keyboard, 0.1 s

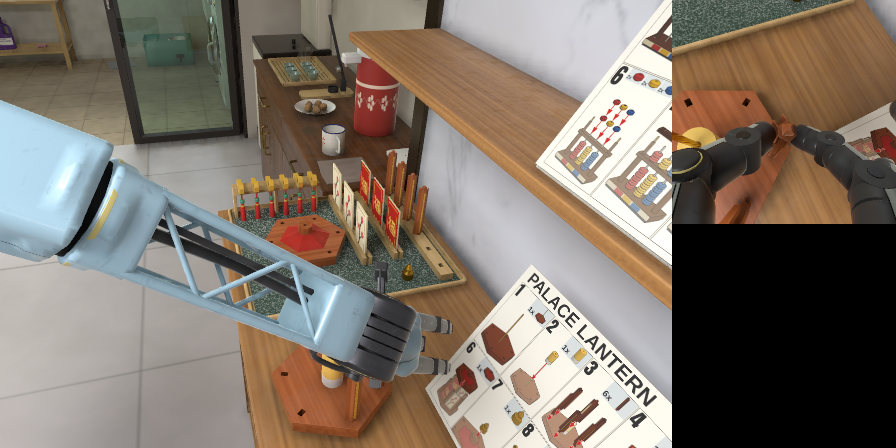R 99 602 548, 18 75 64, 98 -8 -18, 10, tips 0 -18 175, 30 95 176, 0 15 177, -30 95 176. Base. Camera 1533, 2 57 82, 100 -3 0

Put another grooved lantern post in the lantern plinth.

> thumb 0 -1 0
